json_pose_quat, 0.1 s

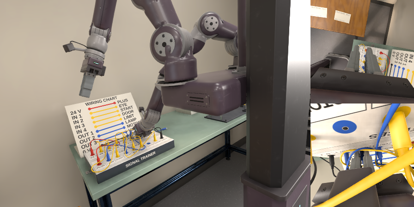R 457 148 885, 77 -1 -64, 1 100 0, 10. L 303 408 1178, 0 43 -90, 100 1 0, 18. Base. Camera -322 528 1240, 81 -54 -22, -57 -81 -12
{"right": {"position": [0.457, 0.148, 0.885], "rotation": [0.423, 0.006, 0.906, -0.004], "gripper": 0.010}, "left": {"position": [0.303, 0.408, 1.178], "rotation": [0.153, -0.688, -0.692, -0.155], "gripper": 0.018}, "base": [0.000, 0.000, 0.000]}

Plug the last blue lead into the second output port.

{"right": {"rotation": [0.425, 0.007, 0.905, -0.002], "gripper": 0.025}, "left": {"position": [0.307, 0.410, 1.183], "gripper": 0.021}}
